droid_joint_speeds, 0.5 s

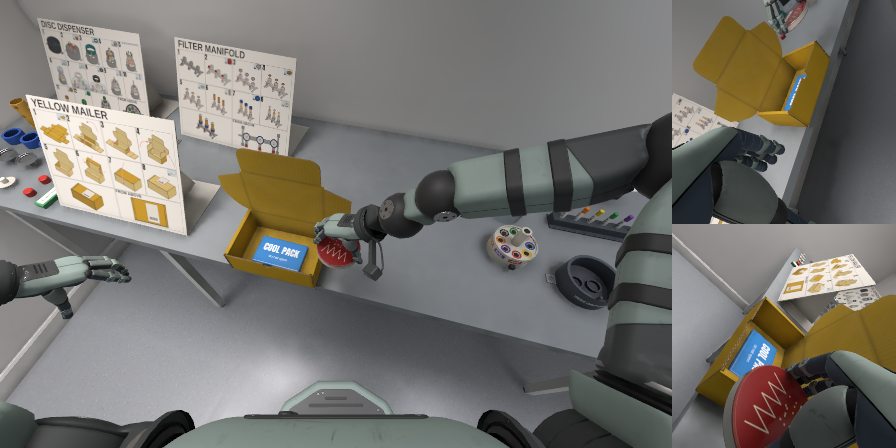R joints 119 27 51 121 22 9 -62, 425 -3 943, 1 4 -100, 49 87 4, 81, tips 13 -11 103, 18 89 104, 4 89 105, -11 86 102. L joints 163 34 -61 118 -41 -32 -92, 314 429 973, 0 0 -100, -70 71 0, 81, tips 13 10 103, 18 -89 104, 3 -89 105, -10 -90 102. Torso joints 743. Base. Head 0 55. Camera 126 1 1465, 57 0 -82, 0 -100 0

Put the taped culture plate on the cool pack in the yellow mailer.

[-0.24, -0.72, 0.20, -0.77, 0.09, -0.14, 0.21, 0.10, -0.003, -0.008, -0.001, -0.001, 0.005, -0.002, 0.000, 0.000, 0.000, 0.000, 0.000, 0.000, -0.01, 0.00, 0.00, 0.00, 0.00, 0.01, -0.01, 0.00, 0.000, 0.000, 0.000, 0.000, 0.000, 0.000, 0.000, 0.000, 0.000, 0.000, 0.000, 0.000, 0.004, 0.000, 0.000, 0.000, 0.00, 0.00]
